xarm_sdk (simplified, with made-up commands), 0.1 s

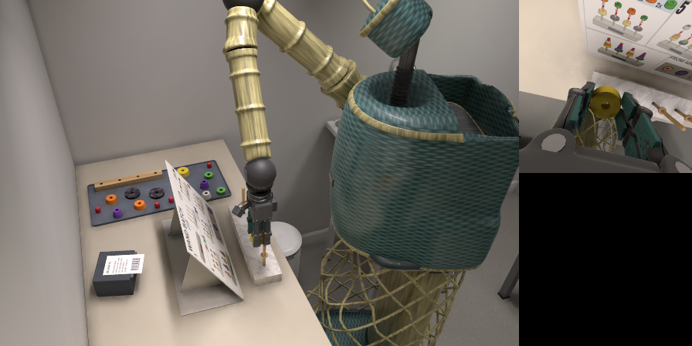R 418 97 1063, 0 0 -100, 26 -97 0, 46. Base. Camera 453 1080 2058, -3 -79 -61, -100 3 1
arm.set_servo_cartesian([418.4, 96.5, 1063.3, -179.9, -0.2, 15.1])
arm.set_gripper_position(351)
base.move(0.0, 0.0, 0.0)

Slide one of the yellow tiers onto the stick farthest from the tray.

arm.set_servo_cartesian([404.2, 88.5, 1060.2, -180.0, -0.3, 15.1])
arm.set_gripper_position(277)
